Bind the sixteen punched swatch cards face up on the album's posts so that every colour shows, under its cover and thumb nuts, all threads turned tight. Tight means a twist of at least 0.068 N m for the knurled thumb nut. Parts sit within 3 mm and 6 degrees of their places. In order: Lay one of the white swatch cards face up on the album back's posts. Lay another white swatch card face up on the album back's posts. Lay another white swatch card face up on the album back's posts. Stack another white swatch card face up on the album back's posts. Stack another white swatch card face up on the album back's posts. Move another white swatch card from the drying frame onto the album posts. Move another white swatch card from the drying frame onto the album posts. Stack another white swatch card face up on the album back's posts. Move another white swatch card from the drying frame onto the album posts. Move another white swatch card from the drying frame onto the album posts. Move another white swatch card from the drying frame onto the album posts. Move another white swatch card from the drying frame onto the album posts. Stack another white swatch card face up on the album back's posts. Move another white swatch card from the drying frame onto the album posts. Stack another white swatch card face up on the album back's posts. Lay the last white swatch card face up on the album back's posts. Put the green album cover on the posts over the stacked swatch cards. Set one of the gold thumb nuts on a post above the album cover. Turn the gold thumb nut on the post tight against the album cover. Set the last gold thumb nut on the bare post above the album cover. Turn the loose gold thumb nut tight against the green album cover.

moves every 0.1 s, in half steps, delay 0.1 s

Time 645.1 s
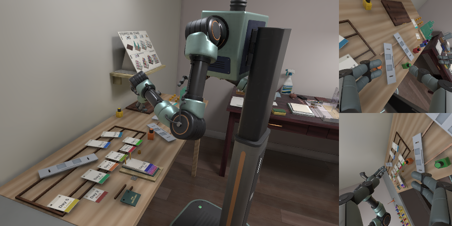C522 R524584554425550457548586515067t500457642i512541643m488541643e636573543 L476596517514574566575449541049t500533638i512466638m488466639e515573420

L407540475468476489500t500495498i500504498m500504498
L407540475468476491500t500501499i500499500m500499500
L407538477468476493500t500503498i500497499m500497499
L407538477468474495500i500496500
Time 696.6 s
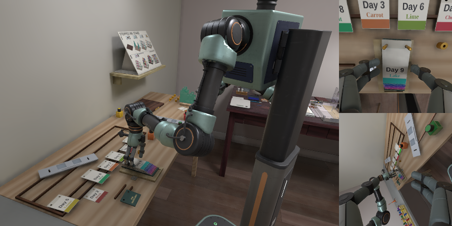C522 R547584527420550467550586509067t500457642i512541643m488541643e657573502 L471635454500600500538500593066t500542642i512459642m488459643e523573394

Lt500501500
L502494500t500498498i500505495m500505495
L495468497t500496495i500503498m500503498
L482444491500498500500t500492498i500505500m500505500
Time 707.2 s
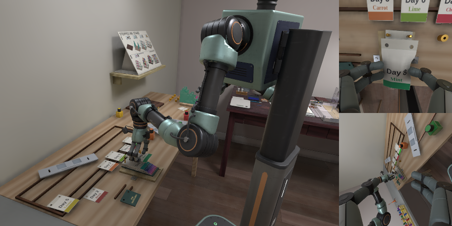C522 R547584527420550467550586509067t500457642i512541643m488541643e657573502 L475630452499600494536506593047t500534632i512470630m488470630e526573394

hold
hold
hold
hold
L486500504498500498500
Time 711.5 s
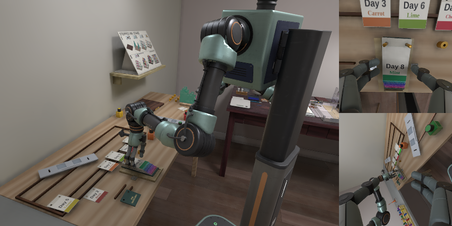C522 R547584527420550467550586509067t500457642i512541643m488541643e657573502 L472635453500600500536500593066t500542642i512459643m488459643e523573393

L496444523t500492498i500505500m500505500
L488442554500498500500t500500499i500501497m500501497
L481456586t500498499i500501500m500501500
L478476605500498500500t500493500i500507498m500507498
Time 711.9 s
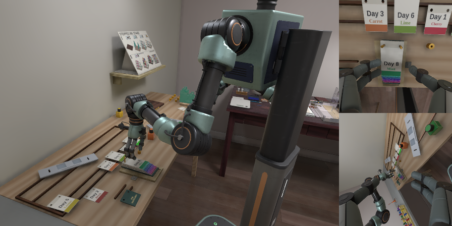C522 R547584527420550467550586509067t500457642i512541643m488541643e657573502 L470625461500600500536500593056t500537638i512464639m488464639e521576405

L477490613t500502500i500500498m500500498
L478498615t500501500i500500499m500500499
L477498611500498500500t500495497i500504498m500504498
L475500611t500501499i500499500m500499500
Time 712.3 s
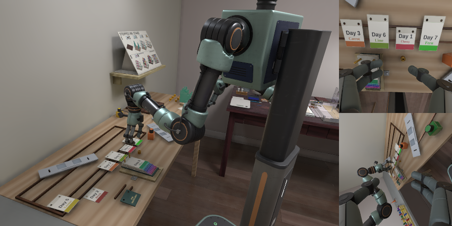C522 R547584527420550467550586509067t500457642i512541643m488541643e657573502 L465624484500600500535500594053t500536638i512466637m488465637e520578433

L477508609t500503498i500497499m500497499
L481532594i500496500
L486554567500498502500
L492560536m500499500
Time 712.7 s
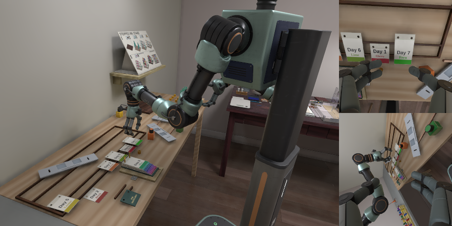C522 R547584527420550467550586509067t500457642i512541643m488541643e657573502 L460628506501600499534500594055t500536635i512464637m488464637e516573452

L498550512
L500528500
L502508498
hold
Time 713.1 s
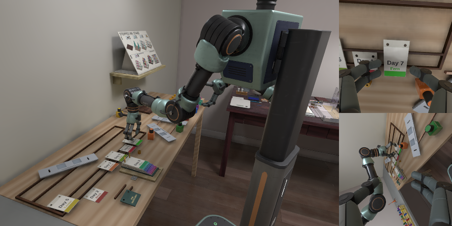C522 R547584527420550467550586509067t500457642i512541643m488541643e657572502 L459637509500600500533500594056t500537635i512464637m488463637e516572453

L502498498500500500500
hold
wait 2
L504512497
L506526497
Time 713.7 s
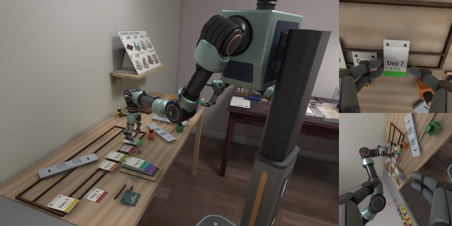C522 R547584527420550467550586509067t500457642i512541643m488541643e657572502 L459637509500600500534500594056t500537635i512464637m488463637e516572453

L506530497
L502522498
L500514498
L502510498
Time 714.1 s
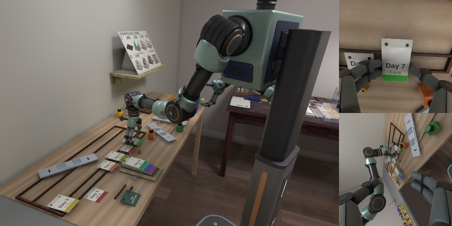C522 R547584527420550467550586509067t500457642i512541643m488541643e657572502 L460643509500600499533501594056t500537635i512464637m488463636e516572453

L502508500
L502506500
hold
Lt500495495i500504494m500506496
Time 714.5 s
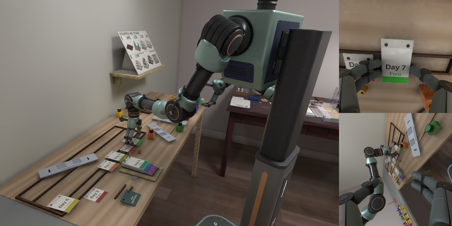C522 R547584527420550467550586509067t500457642i512541643m488541643e657573502 L460643509500600499533501594056t500537635i512464637m488463635e515572454

Lt500495494m500506495
Li500504495
Lt500499499i500499500m500499500
Lt500501504i500501501m500500501
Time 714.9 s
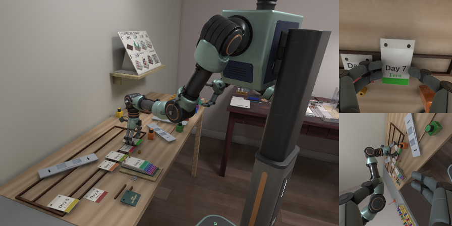C522 R547584527420550467550586509067t500457642i512541643m488541643e657573502 L460644509500600499533501594049t500534630i512468631m488468631e515572453

hold
Lt500499502i500502499m500503499
Lt500498499i500502498
hold
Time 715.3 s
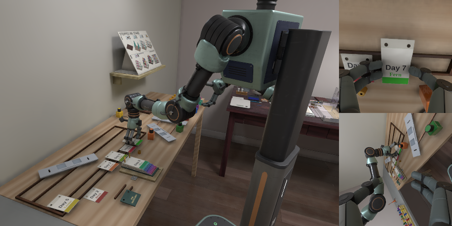C522 R547584527420550467550586509067t500457642i512541643m488541643e657572502 L460644509500600499533500594049t500535634i512468631m488468631e515572453

L502492498
L502484498
L500474500t500498499
L500458500
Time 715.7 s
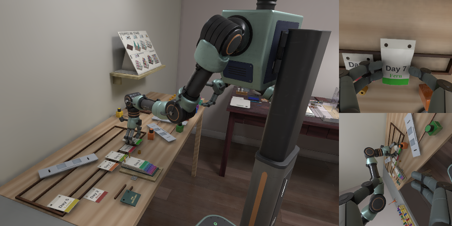C522 R547584527420550467550586509067t500457642i512541643m488541643e657572502 L460642508500600500533500594049t500534633i512468631m488468631e516572453

L500442500
L502432498
L502432498
L502448498
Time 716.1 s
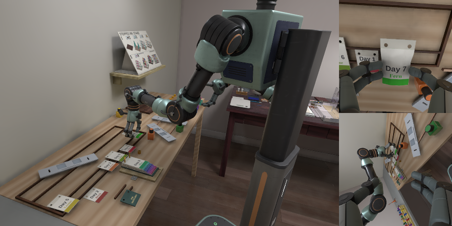C522 R547584527420550467550586509067t500457642i512541643m488541643e657572502 L460630509500600500533500594049t500534632i512468631m488468631e517573453

L500474500
L500492500
hold
hold
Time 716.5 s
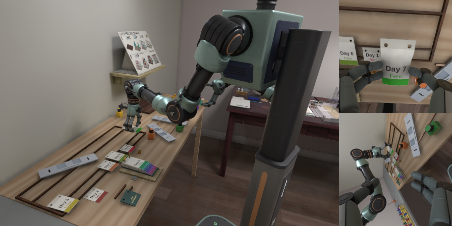C522 R547584527420550467550586509067t500457642i512541643m488541643e657572502 L460625509500600500533500594049t500534632i512468631m488468631e516573453

L508498472500502500500
L516496445
L523496417
L526494409
